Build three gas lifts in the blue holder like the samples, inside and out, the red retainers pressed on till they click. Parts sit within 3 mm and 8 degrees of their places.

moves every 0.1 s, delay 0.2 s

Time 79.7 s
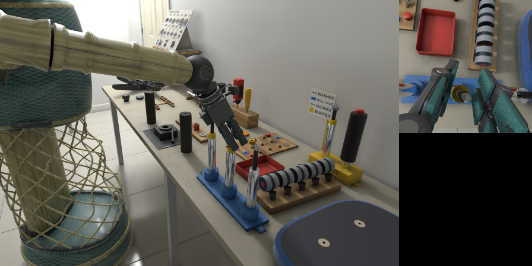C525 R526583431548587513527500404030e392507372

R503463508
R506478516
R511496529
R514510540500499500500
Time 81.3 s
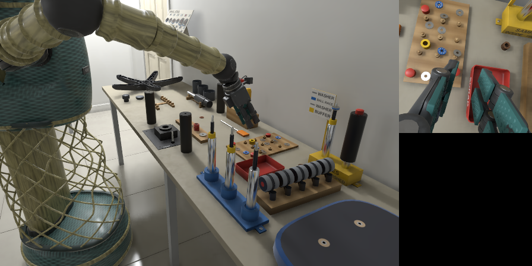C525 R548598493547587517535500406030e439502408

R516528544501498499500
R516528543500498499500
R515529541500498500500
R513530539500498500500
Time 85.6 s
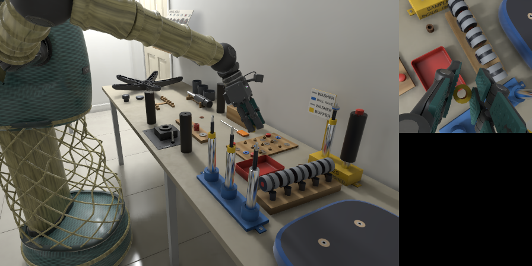C525 R544582449546587481462500407023e421494393

R489478451499516501500
R490478451499514501500
R490480452499511500500
R491489461499506500500
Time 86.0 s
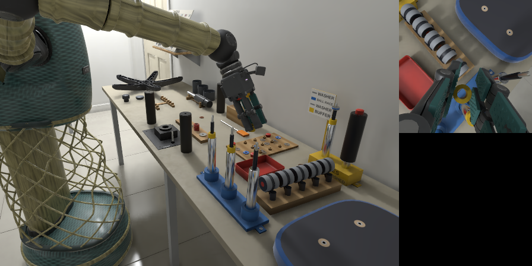C525 R539572427541587471442500419023e411491387

R493497472500503500500
R497500486
hold
R500499501499500500500
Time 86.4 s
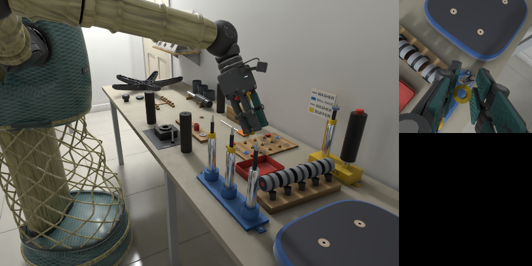C525 R535568411538587468435501424023e405492382

R500499502
R501500500
R507501490e502506499
R512503482
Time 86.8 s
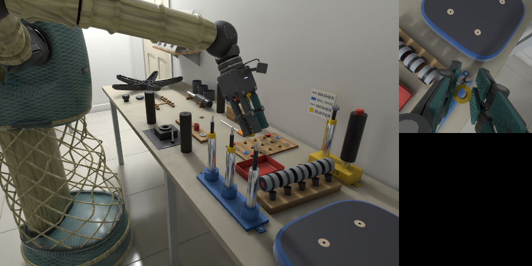C525 R535568411538587467435500424023e405492383

R509509486
R503512496
R499513501
R499512502
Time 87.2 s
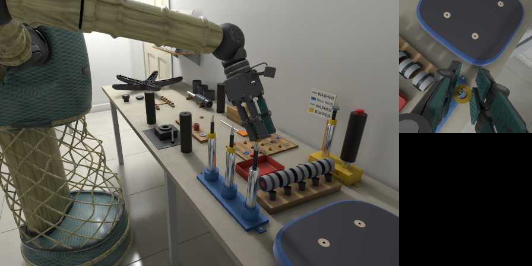C525 R539571405538587468435500424023e407495383

R500511501
R500512500
R499519500
R499527501
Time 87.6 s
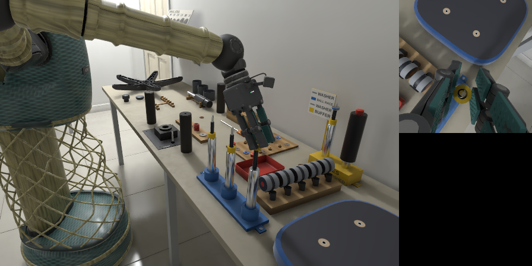C525 R539577405538587467435500424023e408497383

R500528501
R500523501
R499512500
R499502500
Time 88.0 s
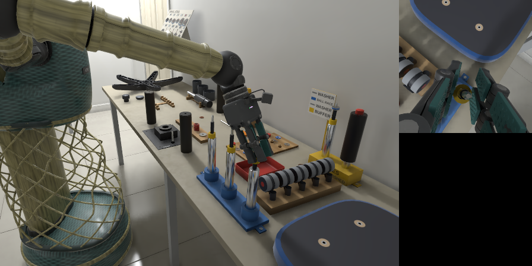C525 R539588405538587467435500424023e410500383

hold
hold
R500500501500500500510
R500500501500500500507
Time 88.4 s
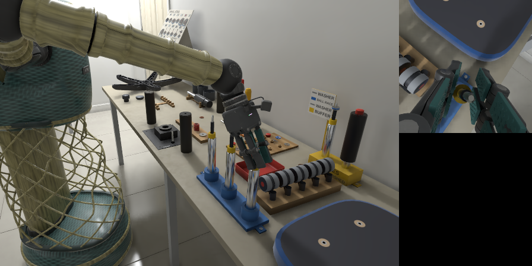C525 R539590405538587467435500424023e410501383

hold
hold
hold
hold
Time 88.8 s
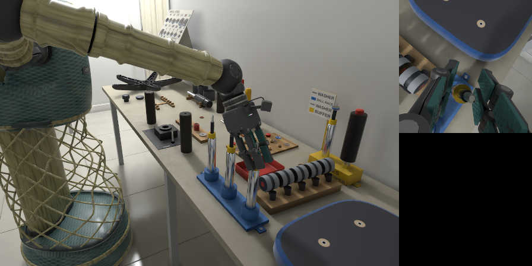C525 R539590405538587468435500424031e410501383

R500483501
R500467501
R499455501
R500454502
R503464510
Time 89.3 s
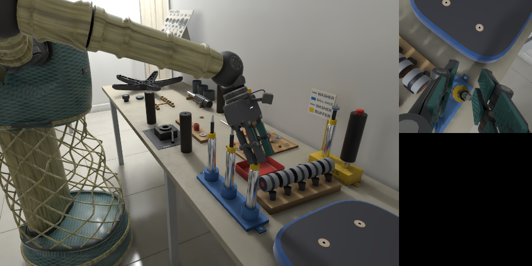C525 R539581405538587468435500424031e407497383

R507478520500499501497
R512494534500496501497
R515505546500493500500e523499516
R516513550500491500500
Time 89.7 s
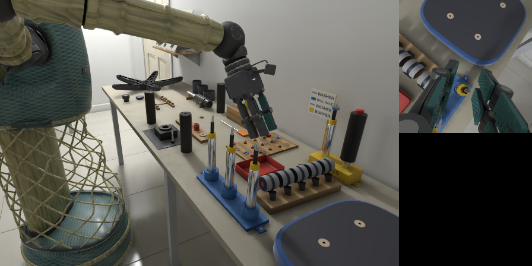C525 R541567411538587468436500423028e411491387

R516517550501489501500
R515518549501489501500
R515520550501488501500
R515521549501488501500
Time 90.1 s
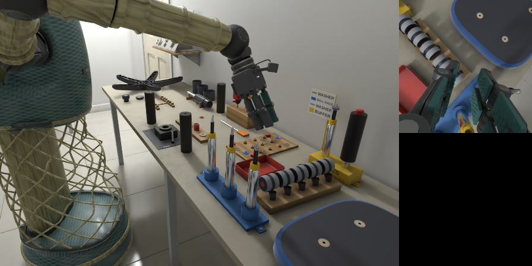C525 R548574433541588475448500415028e422492395

R515522548501489501500
R515524547501488501500
R515526546501488501500
R514528545501488501500
